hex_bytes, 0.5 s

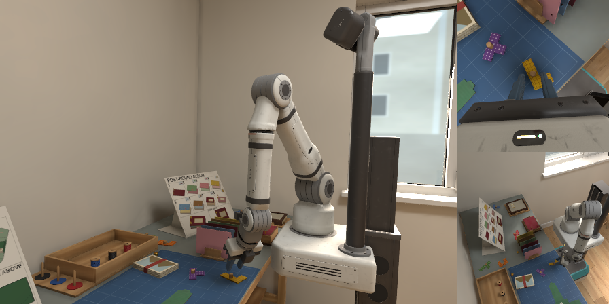R 31 424 940, -25 84 48, 89 0 46, 31. Camera 1277, 0 6 100, 100 -3 0

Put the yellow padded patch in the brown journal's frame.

7FC804983800800800B8B
